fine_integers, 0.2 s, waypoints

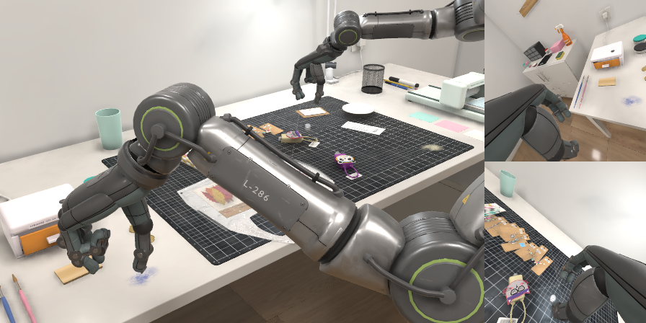R 499 -684 121, 1 1 -100, 79 -61 0, 48, tips 18 19 148, 28 84 149, 7 86 149, -12 48 79, -26 47 71. L 728 265 196, 0 0 -100, -100 0 0, 46, tips 18 -19 148, 28 -83 149, 7 -82 149, -12 -48 79, -25 -47 71. Camera 456 776 611, 15 -88 -44, -99 -16 -2
49854,-68397,12141,-28154,-13890,-185,4779,1821,1933,14819,2788,8413,14941,740,8572,14917,-1193,4777,7883,-2562,4655,7141,72847,26478,19557,-22215,22212,42,4566,1820,-1899,14819,2787,-8264,14941,746,-8226,14915,-1190,-4814,7884,-2514,-4675,7100

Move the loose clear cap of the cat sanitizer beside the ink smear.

49690,-70643,7876,-28936,-12290,-65,4189,1821,2033,14819,2787,8210,14940,742,8327,14918,-1203,4854,7946,-2480,4640,7150,72848,26470,19555,-22217,22213,22,3453,1820,-2999,14819,2788,-8097,14944,748,-8061,14919,-1202,-4851,7951,-2480,-4639,7049
